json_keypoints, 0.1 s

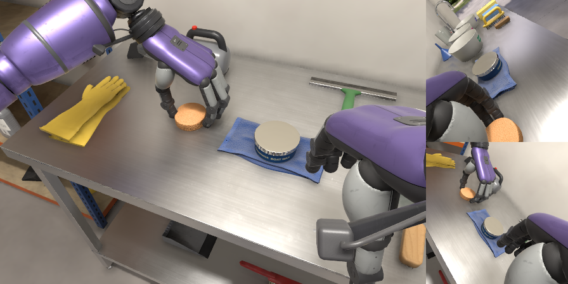R 635 -174 205, 0 0 -100, 91 42 0, 168, tips 26 -19 216, 37 182 218, 7 183 220, -22 184 213, -49 181 180. L 928 224 27, 0 1 -100, -9 100 1, 78, tips 26 -26 218, 37 -130 220, 7 -130 220, -22 -128 212, -48 -131 191. Camera 350 -120 620, 62 30 -73, 40 -92 -4
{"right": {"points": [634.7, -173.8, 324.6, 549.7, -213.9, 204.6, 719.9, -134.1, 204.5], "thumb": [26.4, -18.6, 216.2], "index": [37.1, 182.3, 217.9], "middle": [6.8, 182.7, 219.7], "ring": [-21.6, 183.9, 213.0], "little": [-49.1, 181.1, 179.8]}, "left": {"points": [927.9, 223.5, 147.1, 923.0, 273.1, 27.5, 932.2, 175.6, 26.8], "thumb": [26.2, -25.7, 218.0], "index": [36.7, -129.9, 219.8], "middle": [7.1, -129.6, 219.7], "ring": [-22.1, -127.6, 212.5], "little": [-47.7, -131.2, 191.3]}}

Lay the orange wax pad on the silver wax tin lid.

{"right": {"points": [634.7, -173.8, 324.6, 549.7, -213.9, 204.7, 719.9, -134.1, 204.6], "thumb": [26.0, -18.1, 215.7], "index": [37.3, 182.3, 218.1], "middle": [6.7, 183.0, 219.7], "ring": [-21.5, 184.1, 212.9], "little": [-49.0, 181.1, 179.4]}, "left": {"points": [927.7, 224.2, 152.3, 923.6, 265.7, 32.6, 931.2, 184.4, 32.0], "thumb": [26.3, -30.3, 217.0], "index": [36.6, -127.3, 219.2], "middle": [7.1, -128.0, 219.1], "ring": [-22.1, -124.1, 212.5], "little": [-47.7, -127.3, 191.3]}}
